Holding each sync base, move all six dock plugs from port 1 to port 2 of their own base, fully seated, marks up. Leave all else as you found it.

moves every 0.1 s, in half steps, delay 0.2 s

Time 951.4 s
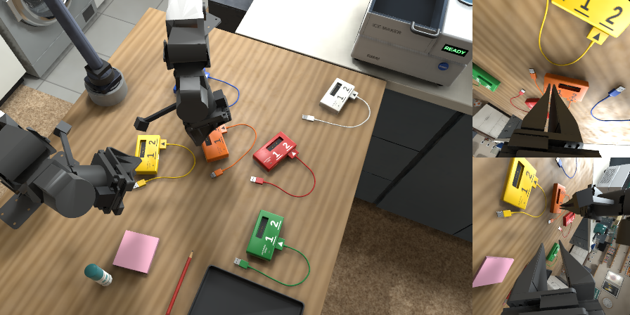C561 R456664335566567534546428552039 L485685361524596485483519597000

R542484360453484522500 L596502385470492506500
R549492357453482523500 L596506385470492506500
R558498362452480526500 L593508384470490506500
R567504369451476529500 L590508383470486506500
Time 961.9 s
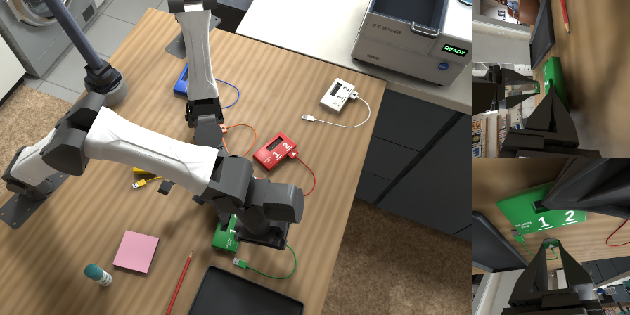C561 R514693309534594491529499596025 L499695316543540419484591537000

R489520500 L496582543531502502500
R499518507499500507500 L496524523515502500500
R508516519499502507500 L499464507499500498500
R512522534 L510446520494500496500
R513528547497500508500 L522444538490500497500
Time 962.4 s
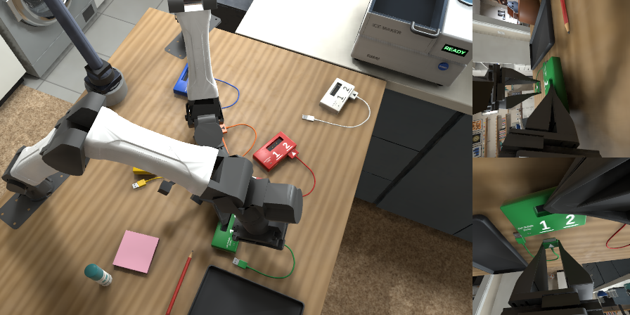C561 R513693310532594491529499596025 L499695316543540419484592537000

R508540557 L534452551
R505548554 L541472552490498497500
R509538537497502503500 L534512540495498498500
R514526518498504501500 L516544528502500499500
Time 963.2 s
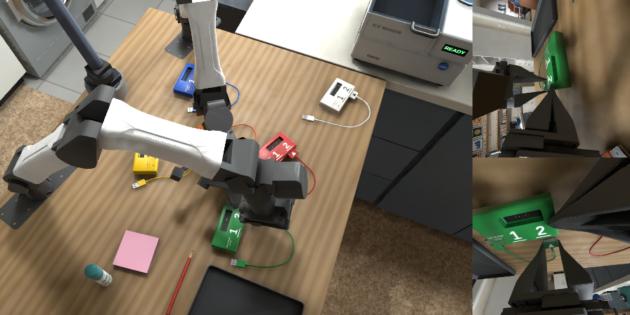C561 R516695320531595492526500597025 L505694325546539420482592535000

L494600544536498505500
L494600544
hold
hold
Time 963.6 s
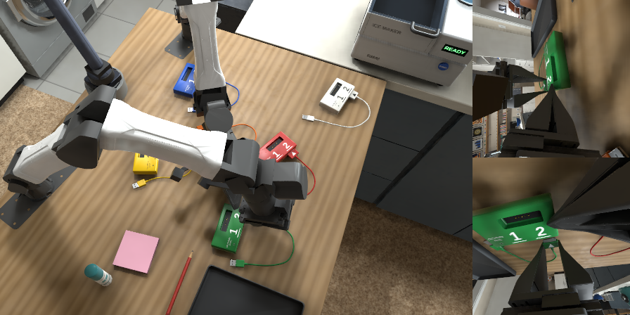C561 R516696320531595492527500596025 L505695325546539420483592535000

L502528521517498499500
L504466500501500497500
L490444487494504496500
L474440478492510497500
L468466474493512499500
L468498474495514498500
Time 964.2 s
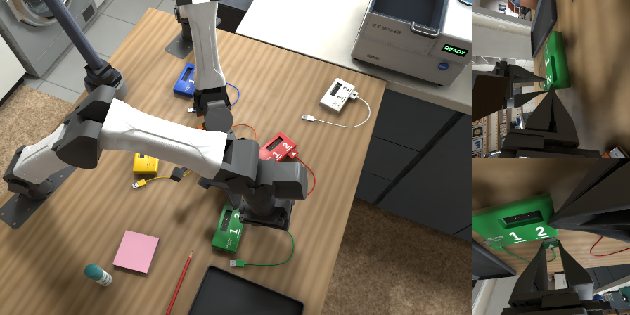C561 R516696320531595492527500596025 L505694325546540421482592536000

L470516480497512499500
L479530487502510499500
L488544498506506500500
L495556509515502500500
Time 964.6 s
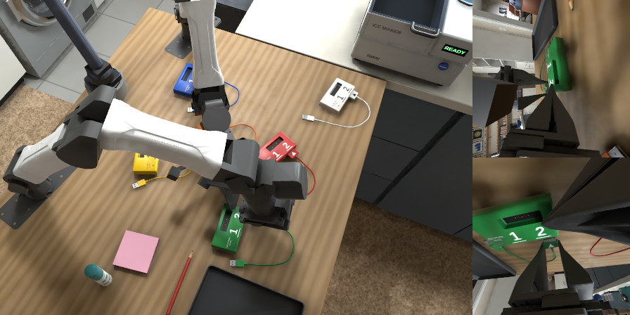C561 R516696320531595492527500596025 L502693324544539419484592535000

L502574525524500501500
L506596541536496503500
L507602545538496502500
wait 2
R504498490496502495500 L501598545
R499484483497500493500
R496482480 L500598548538498504500
R492484481
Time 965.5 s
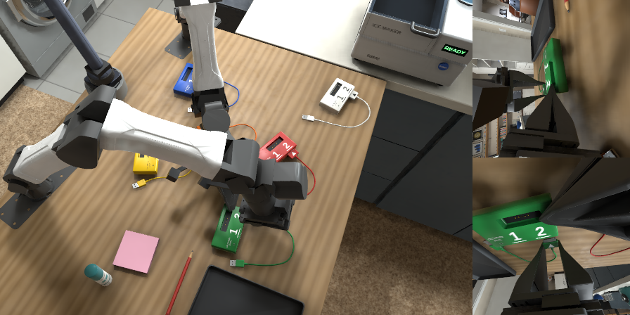C561 R516696320531595491527500596025 L503695324544539419484592536000

R498476484497498493500
hold
hold
hold
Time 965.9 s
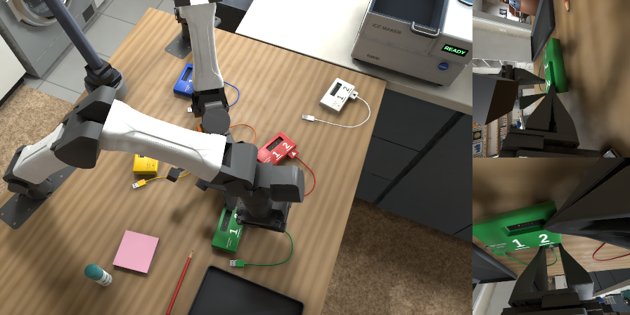C561 R514698319530595492527500596025 L503695324544539419484592536000

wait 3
R509468490
R509468490497498488500
R508466488
R510464487
hold
R511466489497498488500
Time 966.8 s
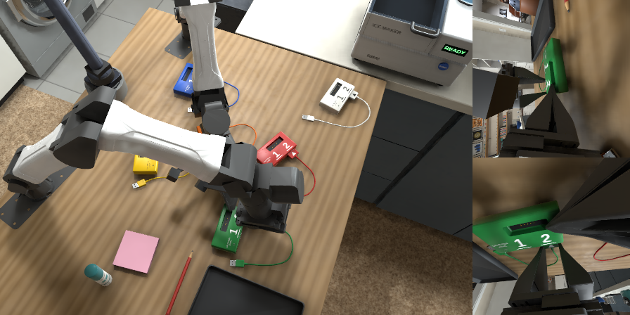C561 R514698319530595491527500596025 L503695324544539419484592536000

R511466489
hold
hold
hold
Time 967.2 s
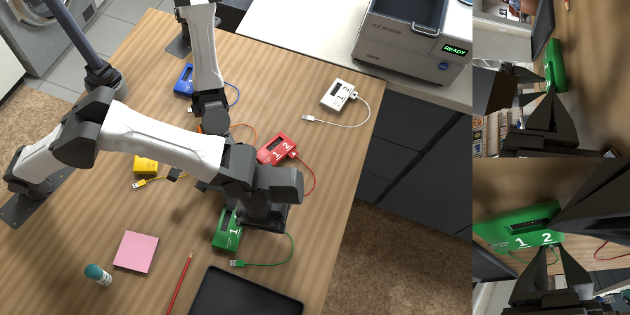C561 R514697318530595491527500596025 L503695324544539419484592536000

hold
R483488501502498504500 L497640572554498506500
R463500509503498514500 L493682600572498507500
R463482515508496510500 L488718630588500509500
R466464518509496507500 L484756662604500511500
R454480521507498517500 L478794706625500514500
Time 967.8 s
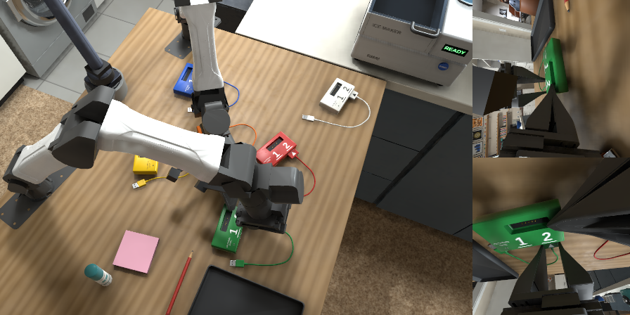C561 R514697318530595492527500596025 L503695324544539420484592536000

R434500523504500531500 L472830749643500517500
R418494523509498533500 L468856787661500518500
R407486521514496535500 L469868809670500519500
R401500521510498541500 L479828761647496516500
R402514519507502545500 L492774698617494512500
R426510515505500533500 L500684621577496508500
R449500508504500520500 L504604557538496504500
R455498506503500518500 L504588546532496504500
R455498507 L502590547534498503500
R455498507
hold
R457494511505500517500 L501612560543498504500
R470472521509496507500 L491680605570498508500
R477454533513494501500 L483754660601500510500
R463474537512496513500 L477802708625500514500
R441496539509500527500 L473842751645500516500
R420500537512498534500 L469866789661500518500
R406496534515496537500 L469878811670498519500
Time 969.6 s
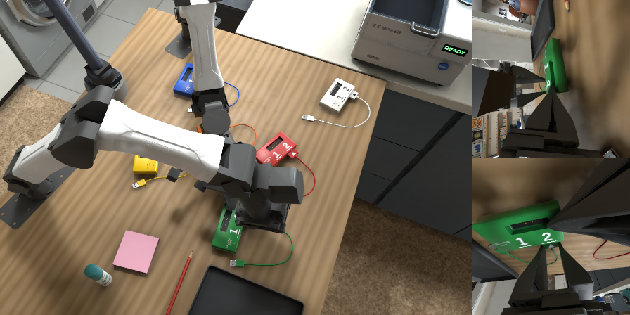C561 R514696320531595493526499597025 L503696325544540420484591537000

R398512526512498545500 L479838761647496516500
R398528520505500550500 L490782698617494512500
R419524514503500540500 L499680619574496506500
R441516509502500527500 L505604554538496504500
R447512509503500523500 L505588543532496504500
R447512509 L503590544534498503500
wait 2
R434536508501502534500 L496680601570498508500
R421550507498504542500 L487754654601500510500
R419538507503500538500 L482802704625500514500
R414522511508498536500 L477836751645500516500
R392532516507498549500 L474860790661500518500
R372542524505500560500 L472872812670500519500
R383530526509498553500 L484834766649496515500
R403514522510496541500 L496776701617494512500
R424512516508498531500 L500684626577496508500
R444512510505498524500 L499600561540496503500
R447512509503500523500 L498584548531496502500
L497588551
R448514510
L498596553
hold
R451516507503498523500
R473522502499500513500
R494530496495500504500 L500598552538498504500
R500534494493500503500
R500536494
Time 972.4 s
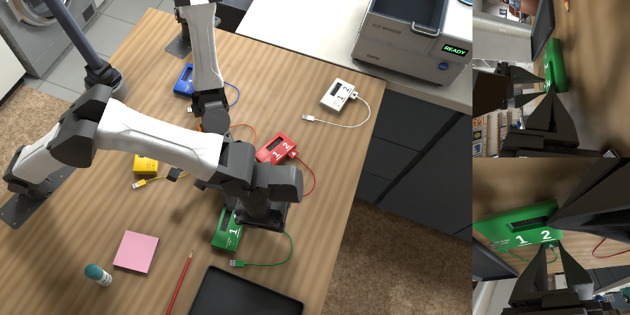C561 R513696319530595492527499596025 L503695324544539419484592536000

hold
R498530496495500504500
L497598551
hold
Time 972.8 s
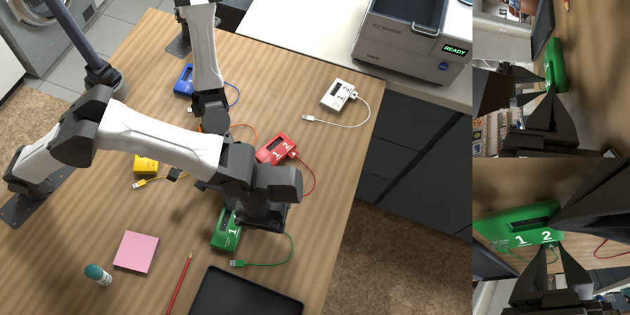C561 R514697319531595491527501596025 L503695324544539419484592536000

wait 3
R478520505500500511500 L495642578554498506500
R461508510504500516500 L491686605572498507500
R457496511508500514500 L488724635588498509500
R451492512509500516500 L485760668604500511500
R435514516507504527500 L479800712625500514500
R415534520504506542500 L474834753645500516500
R404524524509502542500 L471862793661500518500
R386510527514500546500 L473876820672498518500
R333520540517500573500 L484876826674494518500
R275526553518502603500 L500872826672488514500
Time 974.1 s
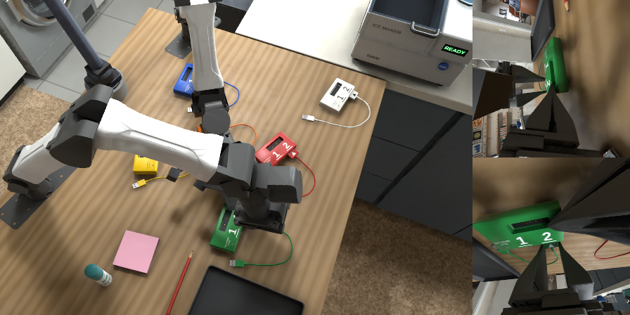C561 R512697319529595491528500596025 L503697326544542420484591539000

R241514565524500618500 L511864824671484512500
R218500572530498626500 L522852822668480509500
R216500571529498629500 L522852822
R235504565524498622500 L518848814666482510500
R320512546516500582500 L502830780652490511500
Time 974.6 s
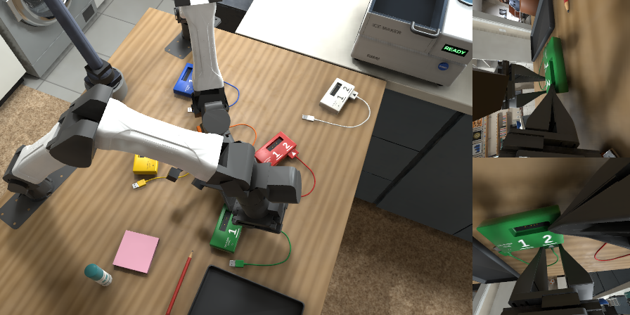C561 R510697320526596492528500596025 L503699326544543421484590540000

R412516523507500538500 L488794730631496513500
R469508508503502512500 L493706646586500510500
R507498497498502494500 L498618570545500505500
R515496494496502491500 L499592550535500505500
L497586545534500503500
R509498496
L496596549536500505500
hold
hold
R527488491496500484500 L485634569552504507500
R542478487495502476500 L475664586564508508500
R547476487 L472672589567508509500
R543478489 L474662584562508509500
R522486495497500488500 L485612554544504506500
R502494499498500496500 L497560525523500504500
R496496502499500498500 L499548518518500501500
L499548518
hold
R498496501499500498500
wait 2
R497496499499500498517 L500504506507500501500
R497488499 L502472499497500499500
R500456500500500496500 L502492504502500499500
